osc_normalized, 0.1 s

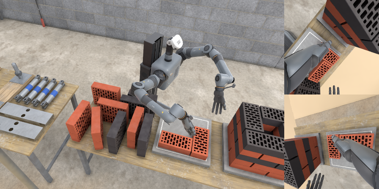R 531 -436 390, 51 82 -26, 11 -36 -93, 26, tips 58 103 74, 33 138 102, 6 153 101, -22 144 97. L 607 -241 387, 25 -92 -29, -13 -33 93, 28, tips 58 -103 74, 33 -143 97, 6 -153 101, -22 -144 97. Base. Camera 635 -1321 1455, -37 59 -72, 82 57 5

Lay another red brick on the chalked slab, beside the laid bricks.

[0.000, 0.000, 0.000, 0.000, 0.000, 0.000, 0.43, 0.000, 0.000, 0.000, 0.000, 0.000, 0.000, 0.000, 0.000, 0.000, 0.000, 0.000, 0.000, 0.000, 0.000, 0.000, 0.000, 0.000, 0.000, 0.41, 0.000, 0.000, 0.000, 0.000, 0.000, 0.000, 0.000, 0.000, 0.000, 0.000, 0.000, 0.000, -0.013, 0.000, -0.008]
